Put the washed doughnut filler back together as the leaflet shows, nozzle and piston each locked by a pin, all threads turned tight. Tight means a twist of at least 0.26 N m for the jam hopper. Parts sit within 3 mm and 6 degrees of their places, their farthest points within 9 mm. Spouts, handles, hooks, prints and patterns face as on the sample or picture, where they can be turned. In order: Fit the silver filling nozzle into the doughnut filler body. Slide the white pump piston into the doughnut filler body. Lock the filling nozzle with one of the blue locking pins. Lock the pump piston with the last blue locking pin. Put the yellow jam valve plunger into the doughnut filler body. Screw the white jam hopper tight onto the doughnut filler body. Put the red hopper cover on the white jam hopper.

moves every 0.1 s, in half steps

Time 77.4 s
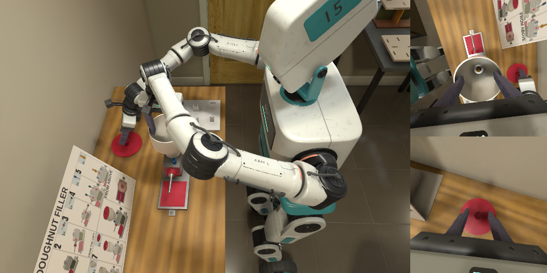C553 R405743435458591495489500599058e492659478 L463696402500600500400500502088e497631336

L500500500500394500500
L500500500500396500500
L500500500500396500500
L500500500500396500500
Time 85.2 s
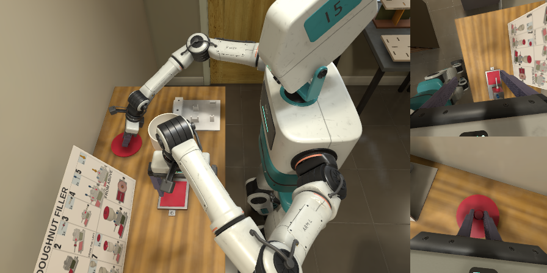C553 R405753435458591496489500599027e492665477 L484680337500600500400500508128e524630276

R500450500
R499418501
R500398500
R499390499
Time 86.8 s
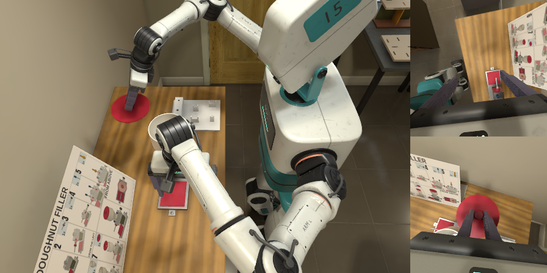C553 R432679420457590496489500599027e505625483 L483680337500600500400500508128e524630276

R592484447
R594494446
R592498447
R579502453
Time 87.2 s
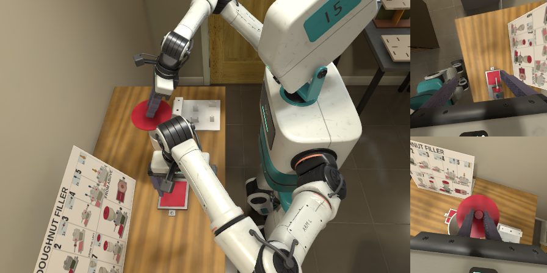C553 R453676408457590496489500599027e508619481 L483680337500600500400500508128e524630276

R563508462
R541520477
R519526488
R506518497 L500500500
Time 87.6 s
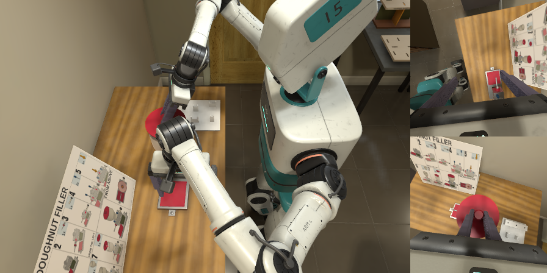C553 R462680403458591496489500599027e508617479 L483680337500600500400500508128e524630276

R500506500
hold
hold
R499508499499500499500
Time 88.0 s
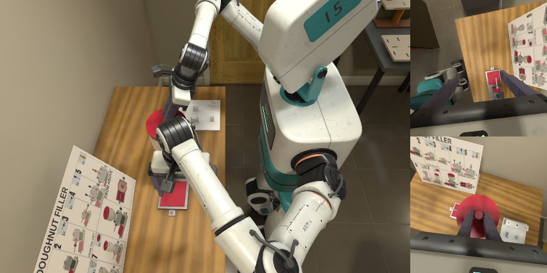C553 R462681403458591496489500599027e508617479 L484680336500600500400500508128e524630276

R500514497
R501516499
R500514500
R500512500
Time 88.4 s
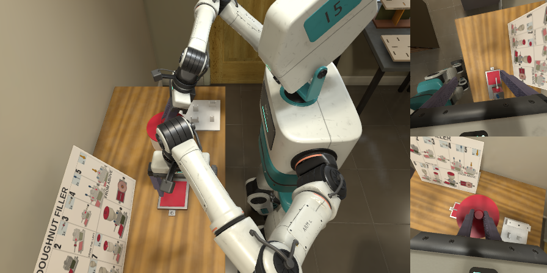C553 R462684402459591495489500599027e507619479 L484680336500600500400500508128e524630276

R500512500
hold
hold
hold
R500502500499500499514
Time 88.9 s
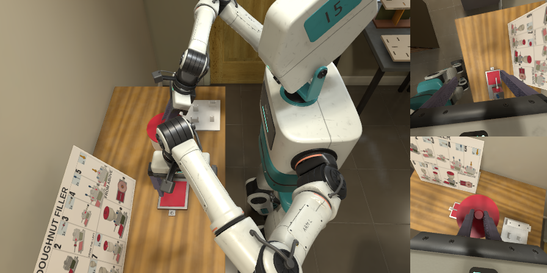C553 R462685402458591496489500599027e507619479 L484680336500600500400500508128e524630276

R500500500
hold
hold
hold
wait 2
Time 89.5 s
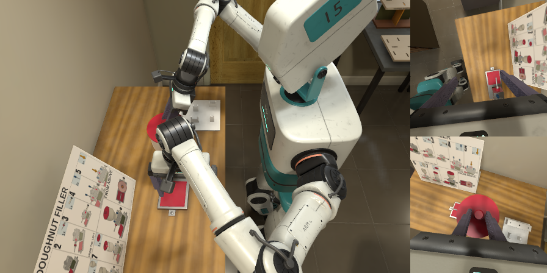C553 R462685402459591495489500599041e507619479 L484680336500600500400500508128e524630276

R500482500e509486498
R501462501e514482498
R505454509
R510458523500500497540
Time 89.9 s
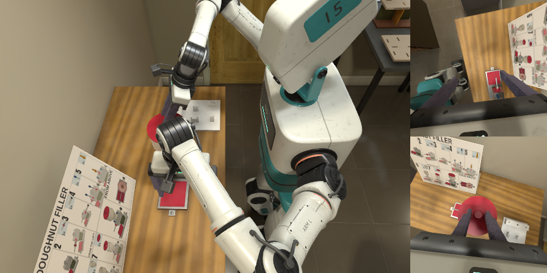C553 R463679403459591495489501599041e509617479 L484680336500600500400500508128e524630276

R519470545502500496540
R528484564502500493540
R534494577502500490540
R536498586502500490540
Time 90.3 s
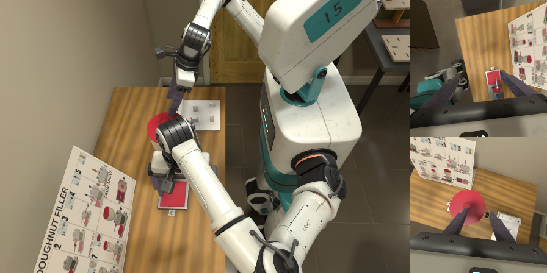C553 R468674416463593496489500599077e515618490 L484680336500600500400500508128e524630276

R538498584502500490540
R534498577502502490532e541520558
R525498558500502492500e532514541
R516500536500500494500
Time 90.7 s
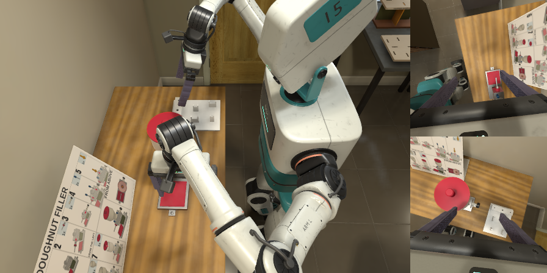C553 R475674432469595496490501599128e523623504 L484680337500600500400500508128e524630276

R508500517
hold
R500500500
hold
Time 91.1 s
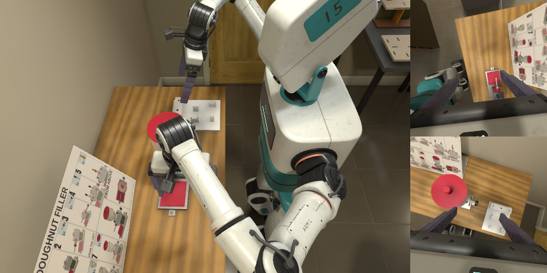C553 R476674434470595496489501599128e524624505 L484680336500600500400500508128e524630276

hold
hold
hold
hold
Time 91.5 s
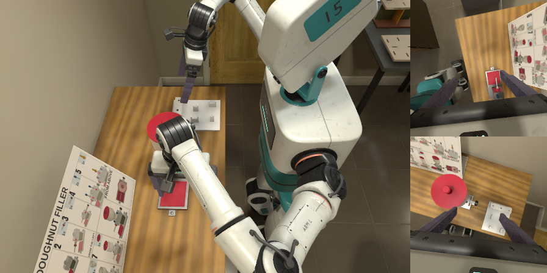C553 R476674434470595496489501599128e524624505 L484680336500600500400500508128e524630276

hold
hold
hold
hold
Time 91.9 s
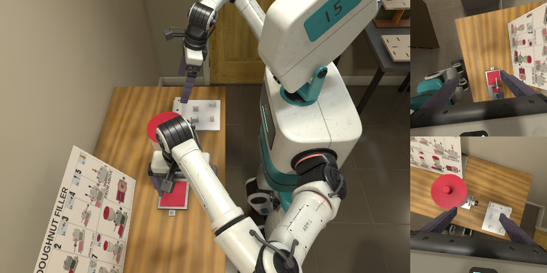C553 R476674434470595496489501599128e524624505 L484680336500600500400500508128e524630276

done
